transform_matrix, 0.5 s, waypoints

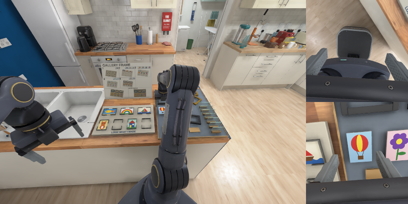R 356 -562 78, 1 0 -100, -74 -67 -1, 70. L 378 -6 281, 0 0 -100, 0 -100 0, 110. Base. Head -50 42. Camera 26 -66 645, 48 -57 -67, -77 -64 0
right matrix: 0.674 -0.739 0.008 0.356 -0.739 -0.674 0.002 -0.562 0.003 -0.007 -1.000 0.078; gripper: 0.070
left matrix: 1.000 0.000 -0.002 0.378 0.000 -1.000 0.001 -0.006 -0.002 -0.001 -1.000 0.281; gripper: 0.110
base: 0.000 0.000 0.000
head: -0.873 0.736

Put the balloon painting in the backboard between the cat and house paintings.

right matrix: 0.679 -0.735 0.002 0.353 -0.735 -0.679 0.001 -0.568 0.000 -0.002 -1.000 0.073
left matrix: 1.000 0.000 -0.001 0.377 0.000 -1.000 0.001 -0.006 -0.001 -0.001 -1.000 0.281
base: 0.000 0.000 0.001
head: -0.855 0.736
